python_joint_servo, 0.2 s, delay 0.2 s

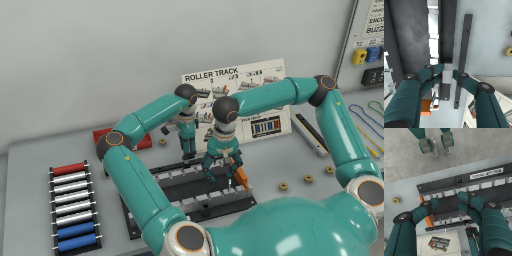R joints 133 41 -74 109 114 -89 18, 358 35 173, 0 1 -100, 17 98 1, 35, tips 0 -26 145, 12 26 146, -12 26 146. L joints 119 49 -79 84 -78 91 61, 551 82 106, 0 0 -100, 100 0 0, 13, tips 0 15 145, 12 -15 146, -12 -15 146. Torso joints 406. Base. Camera -404 377 1003, 75 -25 -62, -31 -95 0
right.servo_j([2.323, 0.708, -1.292, 1.898, 1.991, -1.558, 0.316])
right.gripper.move(0.035)
right.move_thumb(0.000, -0.026, 0.145)
right.move_index(0.012, 0.026, 0.146)
right.move_middle(-0.012, 0.026, 0.146)
left.servo_j([2.083, 0.851, -1.384, 1.462, -1.365, 1.588, 1.066])
left.gripper.move(0.013)
left.move_thumb(0.000, 0.015, 0.145)
left.move_index(0.012, -0.015, 0.146)
left.move_middle(-0.012, -0.015, 0.146)
torso.move(0.406)
base.move(0.000, 0.000, 0.000)

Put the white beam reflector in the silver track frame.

right.move_thumb(0.000, -0.027, 0.145)
right.move_index(0.012, 0.025, 0.146)
right.move_middle(-0.012, 0.025, 0.146)
left.servo_j([2.069, 0.850, -1.390, 1.469, -1.376, 1.573, 1.069])
left.gripper.move(0.000)
left.move_thumb(0.000, 0.001, 0.139)
left.move_index(0.012, -0.003, 0.141)
left.move_middle(-0.012, -0.003, 0.141)
